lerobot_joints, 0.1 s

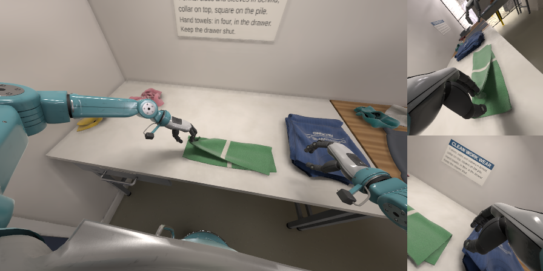R joints -17 49 12 137 32 -46 36, 431 -300 992, 42 24 -88, 90 -1 43, 32, tips 15 23 124, 21 71 125, 4 71 125. L joints 91 48 -113 94 117 -28 -45, 495 159 906, 3 -9 -100, -35 93 -9, 32, tips 15 -23 124, 21 -71 126, 4 -70 125. Torso joints 341. Base. Head 10 50. Camera 132 14 1393, 63 11 -77, 18 -98 0
{"right_j1.pos": -16.8, "right_j2.pos": 48.7, "right_j3.pos": 12.3, "right_j4.pos": 137.2, "right_j5.pos": 32.3, "right_j6.pos": -46.1, "right_j7.pos": 36.2, "right_grip.pos": 34, "right_thumb_x.pos": 15.2, "right_thumb_y.pos": 23.2, "right_thumb_z.pos": 124.4, "right_index_x.pos": 21.3, "right_index_y.pos": 70.6, "right_index_z.pos": 125.1, "right_middle_x.pos": 4.3, "right_middle_y.pos": 70.5, "right_middle_z.pos": 125.2, "left_j1.pos": 91.4, "left_j2.pos": 47.5, "left_j3.pos": -112.6, "left_j4.pos": 93.7, "left_j5.pos": 117.2, "left_j6.pos": -27.9, "left_j7.pos": -45.5, "left_grip.pos": 33, "left_thumb_x.pos": 15.1, "left_thumb_y.pos": -23.0, "left_thumb_z.pos": 124.3, "left_index_x.pos": 20.7, "left_index_y.pos": -70.6, "left_index_z.pos": 125.7, "left_middle_x.pos": 4.0, "left_middle_y.pos": -69.7, "left_middle_z.pos": 125.4, "t1.pos": 341.4, "forward.pos": 0.0, "left.pos": 0.0, "turn_left.pos": 0.0, "pan.pos": 10.1, "tilt.pos": 50.0}

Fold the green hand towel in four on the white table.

{"right_j1.pos": -16.9, "right_j2.pos": 48.7, "right_j3.pos": 12.5, "right_j4.pos": 137.2, "right_j5.pos": 32.8, "right_j6.pos": -46.3, "right_j7.pos": 36.4, "right_grip.pos": 33, "right_thumb_x.pos": 15.4, "right_thumb_y.pos": 23.3, "right_thumb_z.pos": 124.4, "right_index_x.pos": 21.3, "right_index_y.pos": 70.4, "right_index_z.pos": 125.1, "right_middle_x.pos": 4.1, "right_middle_y.pos": 70.4, "right_middle_z.pos": 124.8, "left_j1.pos": 91.1, "left_j2.pos": 47.0, "left_j3.pos": -111.9, "left_j4.pos": 92.6, "left_j5.pos": 117.8, "left_j6.pos": -29.4, "left_j7.pos": -47.0, "left_grip.pos": 33, "left_thumb_x.pos": 15.0, "left_thumb_y.pos": -23.2, "left_thumb_z.pos": 124.3, "left_index_x.pos": 20.4, "left_index_y.pos": -68.6, "left_index_z.pos": 125.4, "left_middle_x.pos": 4.0, "left_middle_y.pos": -71.7, "left_middle_z.pos": 125.4, "t1.pos": 341.4, "forward.pos": 0.0, "left.pos": -0.1, "turn_left.pos": 0.0, "pan.pos": 10.1, "tilt.pos": 50.0}
